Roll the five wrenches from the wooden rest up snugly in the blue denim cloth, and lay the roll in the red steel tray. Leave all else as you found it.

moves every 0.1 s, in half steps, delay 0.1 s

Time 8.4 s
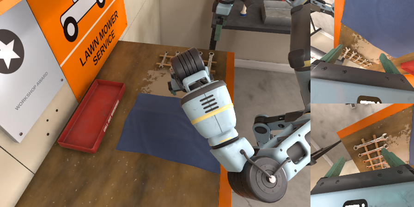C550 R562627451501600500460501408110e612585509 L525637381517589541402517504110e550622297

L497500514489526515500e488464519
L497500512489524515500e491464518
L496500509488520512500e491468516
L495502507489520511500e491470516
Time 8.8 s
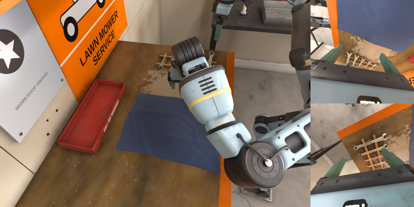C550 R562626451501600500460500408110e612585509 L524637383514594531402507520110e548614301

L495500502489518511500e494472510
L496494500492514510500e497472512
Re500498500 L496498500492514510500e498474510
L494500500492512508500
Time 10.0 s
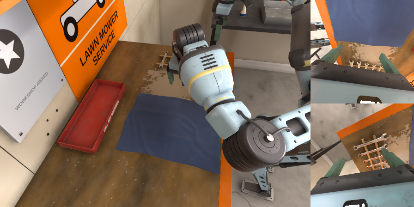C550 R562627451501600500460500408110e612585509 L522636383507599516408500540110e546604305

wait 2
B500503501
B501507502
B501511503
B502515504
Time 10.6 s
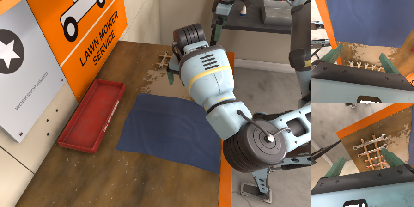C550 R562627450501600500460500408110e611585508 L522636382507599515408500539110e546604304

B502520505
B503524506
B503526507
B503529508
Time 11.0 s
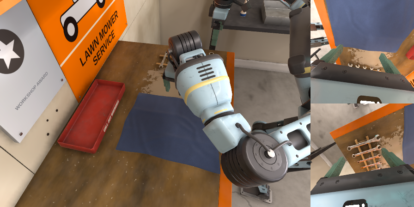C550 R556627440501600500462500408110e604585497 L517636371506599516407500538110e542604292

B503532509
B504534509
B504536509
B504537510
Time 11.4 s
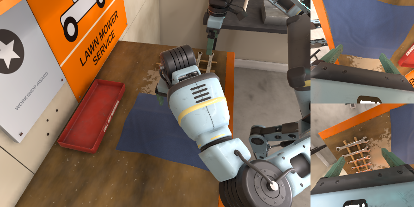C550 R549627427501600500464500407110e596585487 L512636357506599516406500535110e539604280

B504538510
B504539510
B504539510
B504538511
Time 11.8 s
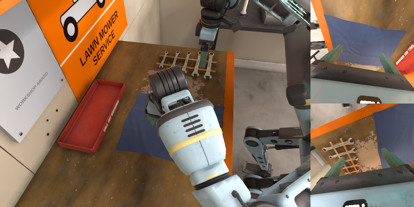C550 R539627407501600500467500406110e583585466 L504636336506599516405500532110e533604258

B503536510
B503534509
B503532508
B504529508
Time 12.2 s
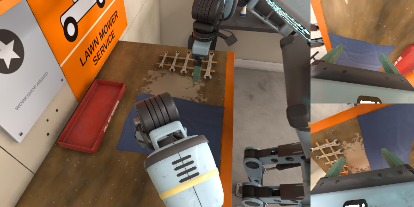C550 R531627389501600500470501405110e574585451 L498636317505599516404500530110e530604241

B503527507
B503523506
B502520505
B502516505
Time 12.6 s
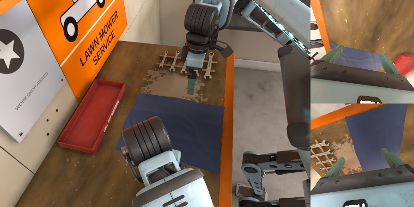C550 R525627377501600500472501404110e567585440 L494636304505599516404500528110e528604229

B501512504
B501507502
hold
hold
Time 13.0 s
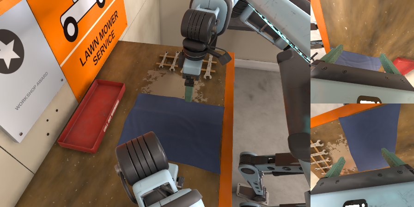C550 R523627372501600500473501404110e565585436 L493636299505599517404500527110e527604225

hold
hold
hold
R507504516500510500460 L498508514500500500462
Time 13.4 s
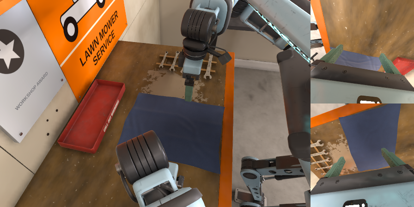C550 R523627372501600500473500404110e565585436 L493636299505599516404500527110e527604226

R516506535500522500460 L495518533
R528512559500534500460 L493534549
R534516575500544500460 L493546553
R540520586500552500464e563508572 L495544543
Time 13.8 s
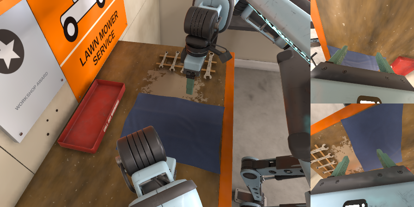C550 R527628381501600500455501411069e572587447 L492642307505599516404500527072e523606232

R543522589500556500500e571510570 L497532527
R545524590500558500500e576516568 L499518513
R542528591500558500500e577524564
R542532591500556500500e580528559
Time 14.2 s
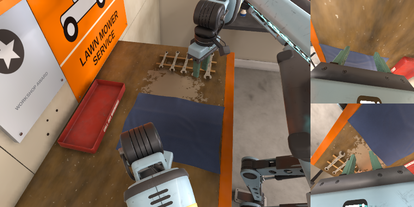C550 R535633398500600500426500433041e584589458 L491648312505599516404500527072e521608234

R541534588500556500500e581528551
R541534588500556500500
R541536588500554500500
R541540588500554500500
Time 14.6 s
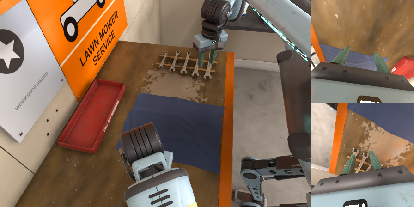C550 R545641420500600500403500475041e607598472 L491648312505599516404500527072e521608234

R538540585500552500500
R536540580501550498500
R533538572501544498500
R525530556500534500500
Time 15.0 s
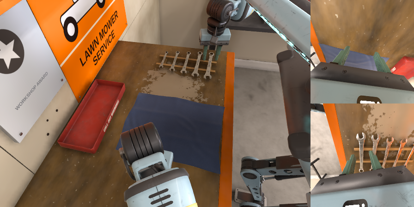C550 R553648436500600500400500509041e619605476 L491648312505599517404500527072e521608234

R517520537500524500500
R509510519
hold
R500500500502500501500
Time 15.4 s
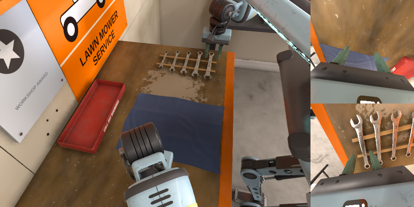C550 R557653446500600500404500527041e627609477 L491648312505599516404500527072e521608234

hold
R498500499500500500500
R498502499
R497518497
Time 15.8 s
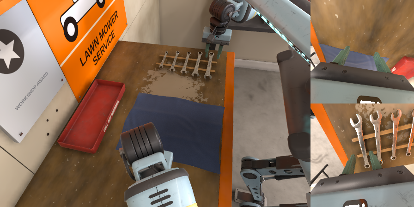C550 R557653445500600500404500527041e627609477 L491648312505599516404500527072e521608234

R495534496500500500492e498498499
R493546495
R494546498
R496542498
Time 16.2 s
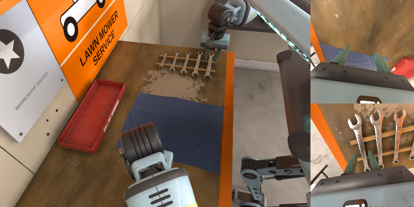C550 R556660445500600500404500527032e627609477 L491648312505599516404500527072e521608234

R498532499
R500516500
hold
R500500500
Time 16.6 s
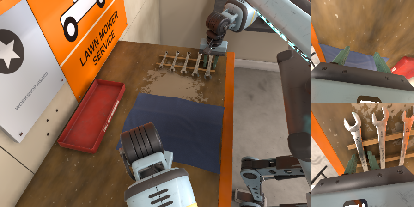C550 R556667445500600500404500528033e626611477 L491648312505599516404500527072e521608234

R500500500500500500468
hold
hold
hold
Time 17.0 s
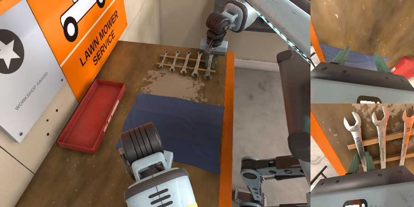C550 R556667445500600500404500528015e626611477 L491648312505599516404500527072e521608234

hold
hold
R500482500
R497466497
R483456473
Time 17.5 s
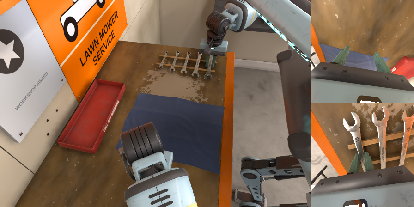C550 R555664445500600500404500528015e626611477 L491648312505599516404500527072e521608234

R465458449
R447472424
R437490407e398462475
R434500399e393464466
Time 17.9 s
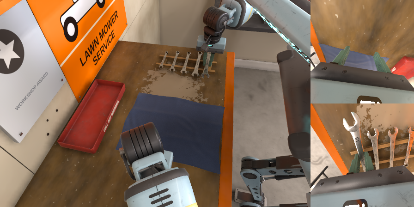C550 R549657435500600500404500528015e615606475 L491648312505599516404500527072e521608234

R435500402e393470456
R433500401e394476448
R431500400e397482440
R433500401e406484435
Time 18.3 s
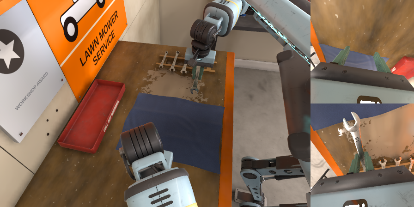C550 R533657410500600501404500528015e586598462 L491648312505599516404500527072e521608234

R434498399
R433498401
R431500400
R432500403497498501500
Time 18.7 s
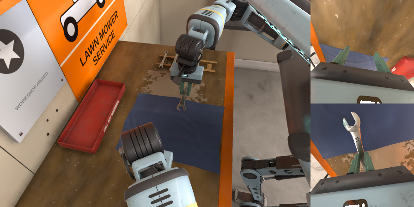C550 R518657388500600501404500528015e566597445 L491648312505599516404500527072e521608234

R434502403e436498404
R438510409e444506405
R446524421e454518416
R467546454
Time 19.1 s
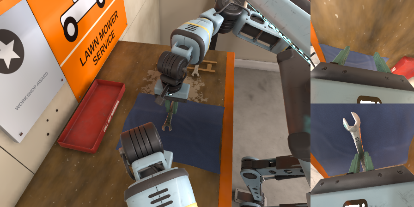C550 R506658370501600500404501527015e556598429 L491648312505599516404500527072e521608234

R486554486
R498546504
R500528504500500500510
R499512502500500500508
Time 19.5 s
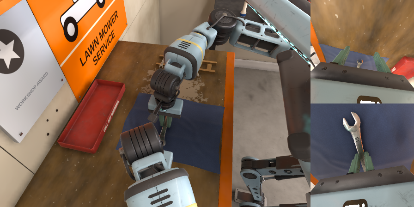C550 R502669364500600499404500527016e552604423 L491648312505599516404500527072e521608234

R502510501
hold
hold
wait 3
R502494501
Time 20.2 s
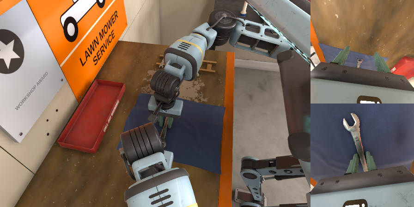C550 R502669364500600500404500527023e552604423 L491648312505599516404500527072e521608234

R502472501500500500517
R500438504
R507420514
R524438551
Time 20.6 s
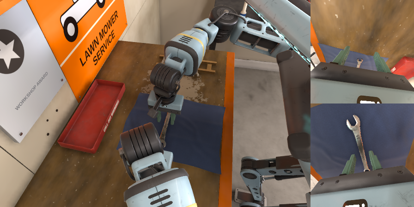C550 R502658365500600499404500527040e554598424 L491648312505599516404500527072e521608234

R542470587e546478582
R551492608e558486595
R555498609
R555502607
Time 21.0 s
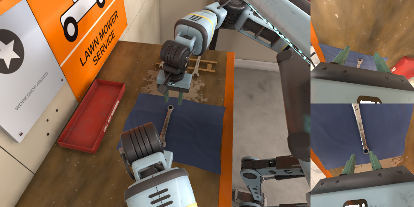C550 R511654383499600499404500527040e562595438 L491648312505599517404500527072e521608234

R555502609
R552500610503498499500
R553500608e584508569
R553500608e587508562
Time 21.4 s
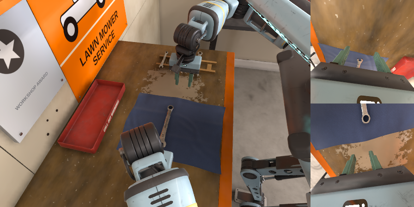C550 R522654407500600500403500526040e578598457 L491648312505599517404500527072e521608234

R553500608e591516557
R553502608e590518548
R552500606
R548500598
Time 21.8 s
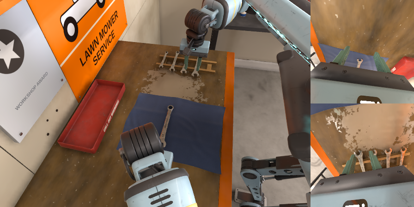C550 R535654433500600500403500526040e603602472 L491648312505599516404500527072e521608234

R541500584
R530500564
R519500543
R509500521
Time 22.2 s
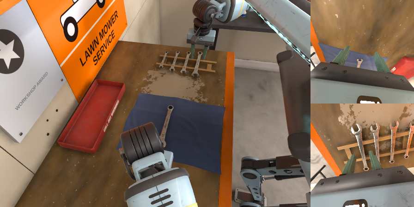C550 R542654447500600500403500526040e613605475 L491648312505599517404500527072e521608234

hold
R500500500
hold
R500502500
R498514499
R499530497500502500492
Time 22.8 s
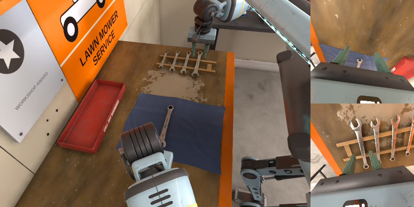C550 R542654448500600500403500526040e615606475 L491648312505599516404500527072e521608234

R501540498
R501542498500502500500e504504502
R500536500
R498528499
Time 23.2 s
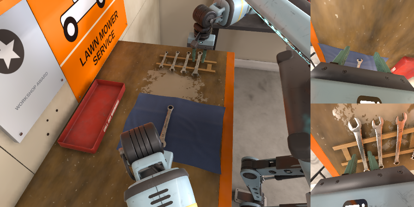C550 R542663448500600500404500527032e615608476 L491648312505599516404500527072e521608234

R500518500
hold
hold
R501498498500500500468
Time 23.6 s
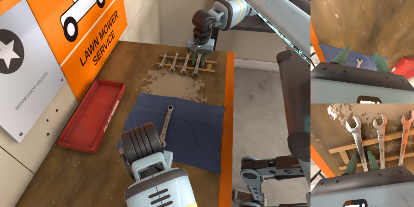C550 R542666448500600500404500527032e615609476 L491648312505599516404500527072e521608234

hold
hold
hold
hold
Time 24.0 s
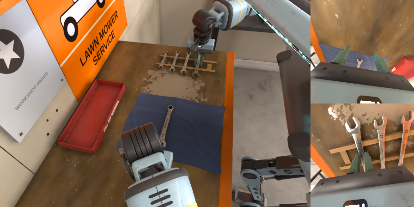C550 R542666448500600500404500527014e615608476 L491648312505599516404500527072e521608234

hold
R498482499
R496464494
R483458467
R468464435
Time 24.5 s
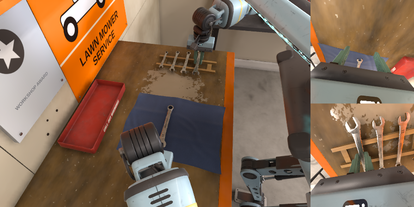C550 R542661447500600500404500528014e613606475 L491648312505599516404500527072e521608234

R454478407500500500500
R447492392e411470465
R445500386
R445500386
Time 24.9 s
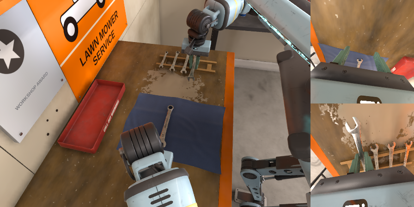C550 R533657429500600501404500527014e599602470 L491648312505599516404500527072e521608234

R444500388
R444500388e409484432
R444498388e414486426
R445498386e416488416
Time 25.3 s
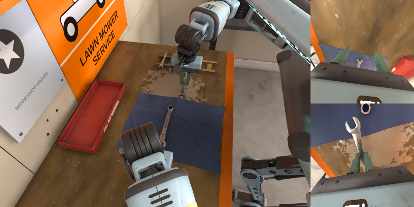C550 R520657402500600501404500528014e573598453 L491648312505599516404500527072e521608234

R445498386e426492413
R445500386e428498403
R445500391e438502403
R450506397499498502500e446508404
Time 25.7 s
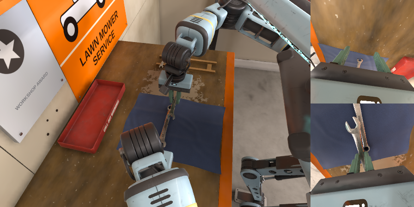C550 R508657377501600501404500528014e558597432 L491648312505599516404500527072e521608234

R466528430e466518436
R482546465e481526468
R493544491e490526492
R498530499498500499510e497516501
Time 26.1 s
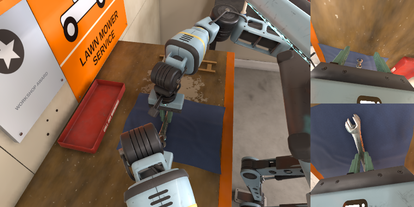C550 R502664364500600501404500527014e552602423 L491648312505599516404500527072e521608234

R499512502500500500508
R501506503500500500500
hold
hold
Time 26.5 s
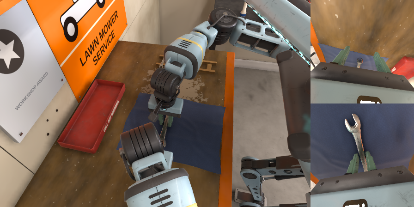C550 R502666364500600500404500527022e552602423 L491648312505599516404500527072e521608234

hold
R500480500
R501460503500500500518
R506442522 L500500500
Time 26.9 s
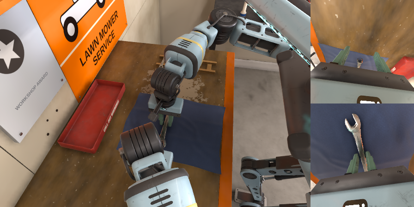C550 R502664364500600500404500527022e553600423 L491648312505599516404500527072e521608234

R513440547
R525460582
R535486610
R540500623e564498598
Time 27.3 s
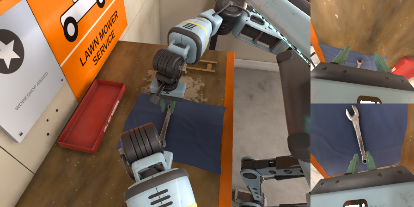C550 R506654377500600500404500527022e561597437 L491648312505599517404500527072e521608234

R539500624e568500591
R540500623e573504584
R539502620e575512576
R538502622e578512569
